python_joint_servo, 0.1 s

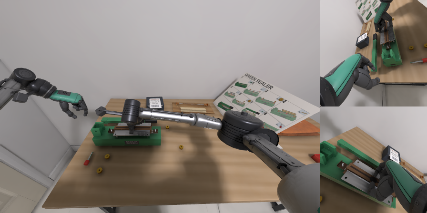R joints 78 21 -79 102 35 -89 88, 525 29 93, 2 10 -99, 98 -18 0, 9, tips 18 29 107, 18 62 108, 7 45 62, -10 43 56, -22 42 51. L joints 73 38 -39 58 88 -91 -65, 610 275 142, 0 0 -100, -24 97 0, 14, tips 15 -26 124, 15 -67 125, 6 -43 74, -10 -40 66, -21 -39 59. Torso joints 231. Base. Head -12 29. Camera 152 -18 496, 78 -18 -60, -20 -98 3
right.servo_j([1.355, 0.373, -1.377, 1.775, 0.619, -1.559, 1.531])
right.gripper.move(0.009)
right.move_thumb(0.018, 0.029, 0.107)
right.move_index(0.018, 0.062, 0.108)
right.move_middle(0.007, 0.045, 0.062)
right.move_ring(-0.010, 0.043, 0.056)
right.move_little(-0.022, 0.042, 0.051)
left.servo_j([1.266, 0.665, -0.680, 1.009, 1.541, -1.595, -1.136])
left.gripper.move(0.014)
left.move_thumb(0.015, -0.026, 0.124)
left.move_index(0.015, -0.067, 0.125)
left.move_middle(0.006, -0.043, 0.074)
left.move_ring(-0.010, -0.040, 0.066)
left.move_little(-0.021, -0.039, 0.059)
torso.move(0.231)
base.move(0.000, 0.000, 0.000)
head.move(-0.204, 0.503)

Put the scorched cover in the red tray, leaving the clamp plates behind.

right.servo_j([1.345, 0.379, -1.379, 1.857, 0.611, -1.625, 1.572])
right.gripper.move(0.000)
right.move_thumb(0.018, 0.037, 0.103)
right.move_index(0.020, 0.054, 0.104)
right.move_little(-0.021, 0.041, 0.051)
left.servo_j([1.265, 0.666, -0.680, 1.011, 1.541, -1.595, -1.136])
left.move_thumb(0.015, -0.027, 0.124)
left.move_middle(0.007, -0.043, 0.073)
left.move_ring(-0.010, -0.040, 0.065)
